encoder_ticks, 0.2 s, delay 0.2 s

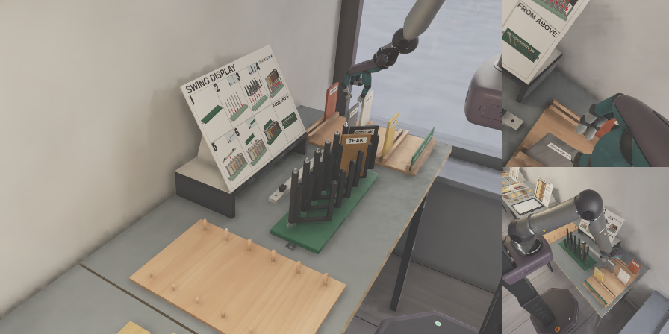R joints 50 63 16 100 -53 -17 9, 522 -233 176, 5 0 -100, 100 1 5, 21, tips 15 29 124, 24 64 125, 7 65 125, -10 40 66, -21 39 60. Torso joints 955. Base. Camera 31 1121 773, 47 -71 -53, -83 -56 1
2612,2761,2229,3186,1449,1851,2146,21,15,29,124,24,64,125,7,65,125,-10,40,66,-21,39,60,955,0,0,2048

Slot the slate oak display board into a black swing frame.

2606,2781,2219,3176,1455,1839,2138,20,15,29,124,24,65,125,6,65,125,-10,41,65,-21,39,59,955,0,0,2048
